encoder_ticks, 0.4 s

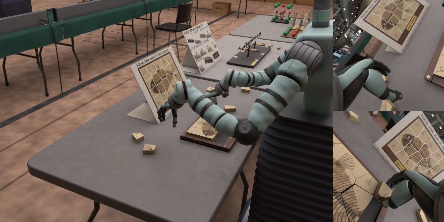R joints 39 12 -52 98 34 -108 96, 454 7 53, 0 -3 -100, 100 2 0, 31, tips 13 18 104, 18 61 105, 3 61 105. L joints 23 41 -8 100 68 -83 24, 521 304 103, 0 0 -100, -94 34 -1, 56, tips 13 -5 105, 18 -73 105, 3 -74 106. Torso joints 253. Base. Camera -55 1443 771, 41 -80 -44, -88 -47 2
2491,2187,1452,3160,2435,820,3140,31,13,18,104,18,61,105,3,61,105,2305,2515,1958,3190,2823,1107,2321,56,13,-5,105,18,-73,105,3,-74,106,253,0,0,2048

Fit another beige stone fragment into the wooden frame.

2485,2186,1441,3152,2422,834,3141,16,14,34,101,17,51,102,3,56,104,2305,2515,1958,3190,2823,1108,2321,56,13,-4,105,18,-73,105,3,-74,106,253,0,0,2048
